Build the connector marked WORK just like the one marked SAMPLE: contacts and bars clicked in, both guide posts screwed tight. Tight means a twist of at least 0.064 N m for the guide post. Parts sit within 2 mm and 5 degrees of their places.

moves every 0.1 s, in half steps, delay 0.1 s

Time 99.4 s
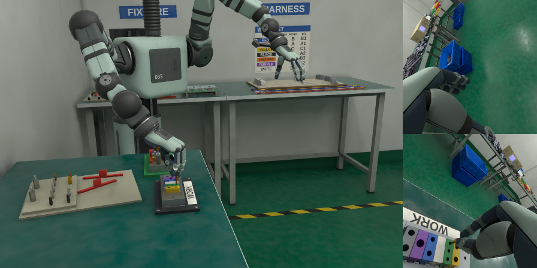C516 R484582462508600496594491468000t513534604i514546605m506537557r492535550e423493515 L581543588499600501434499575081t513510603i518411604m503411605r489410602e510457619

R500504504
R500502502
hold
hold
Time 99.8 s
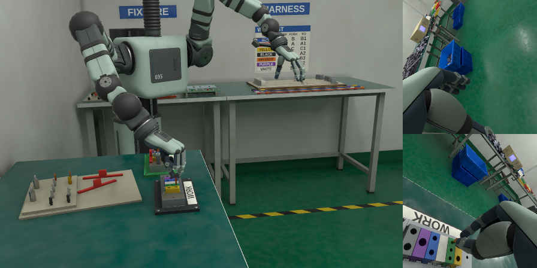C516 R484583462508600496594491468000t513534604i514546605m506537557r492535550e424494515 L581543588499600501434499575081t513510603i518411604m503411605r489410602e510457619

hold
R500504504
R500508502
R500508502
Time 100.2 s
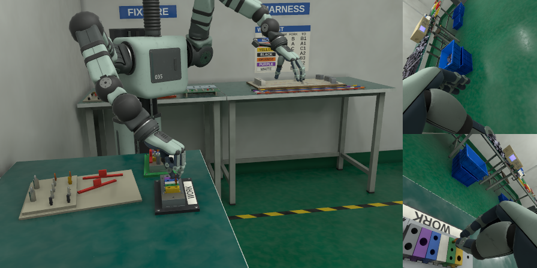C516 R484584462508600496594491468000t513534604i514546605m506537557r492535550e424494515 L581543588499600501434499575081t513510603i518411604m503411605r489410602e510457619

R500504502t501502499
Rt500501500i500499500
Rt500499500i500501500
hold
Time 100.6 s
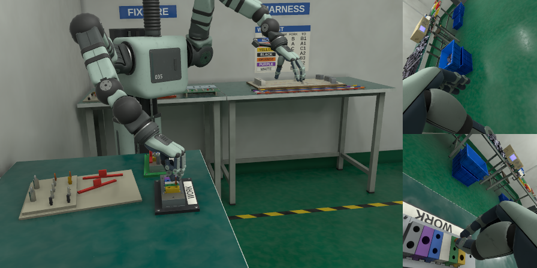C516 R484585462508600496594491468000t513533604i514547605m506537557r492535550e424496514 L581543588499600501434499575081t513510603i518411604m503411605r489410602e510457619

Rt500499500i500501500
Rt500499500i500502500
Rt500497500i499503500
Rt500496500m500500501r500500501
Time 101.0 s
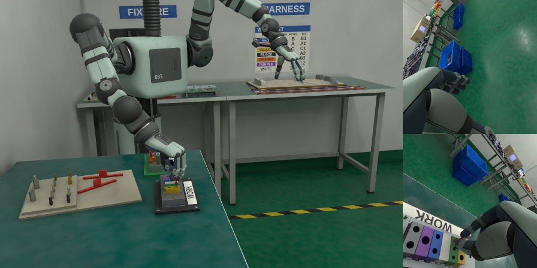C516 R484585462508600496594491468000t513532604i514548605m506537557r492535550e424496514 L581543588499600501434499575081t513510603i518411604m503411605r489410602e510457619

Rt500496500m500500502r500499503
Ri500502500r500499504
Rt500498500m500500502
Rm500500502r500500502
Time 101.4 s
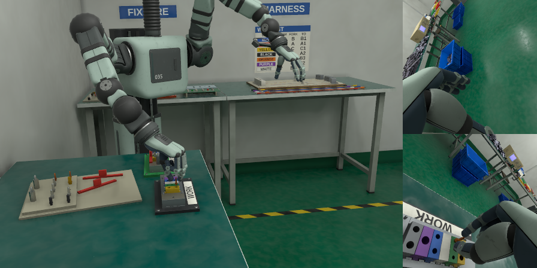C516 R484585462508600496594491468004t512528604i513551605m506537559r492534553e424496514 L581543588499600501434499575081t513510603i518411604m503411605r489410602e510457619

hold
Rm500500502r500500501
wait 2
R500494504m500500501
R500488504
R500480502
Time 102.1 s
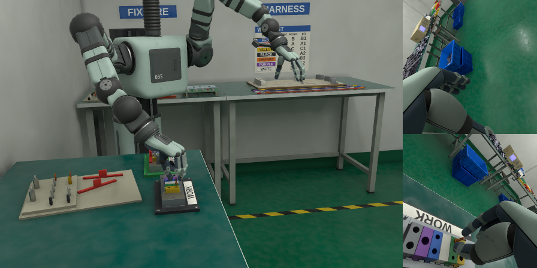C516 R484584462508600496594491468005t512527604i513552605m506537562r492534555e424495515 L581543588499600501434499575081t513510603i518411604m503411605r489410602e510457619

R496478504
R477484513
R453494524t500498500i499502500
R426500532
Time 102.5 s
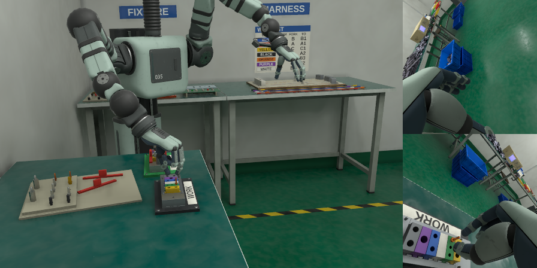C516 R481581463508600496594491468005t512527604i513552605m506537562r492534555e422492516 L581543588499600501434499575081t513510603i518411604m503411605r489410602e510457619

R408500539t500498500
R399500545
R397502545
R397502545e429484524
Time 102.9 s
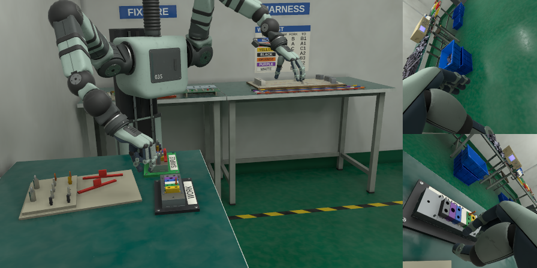C516 R462582471508600496594491468008t512525604i513553605m506537562r492534555e409486519 L581542588499600501434499575081t513510603i518411604m503411605r489410602e510457619

R399502545e432486528
R399502545e440486531
R399502545e452486530
R399500545e477482523
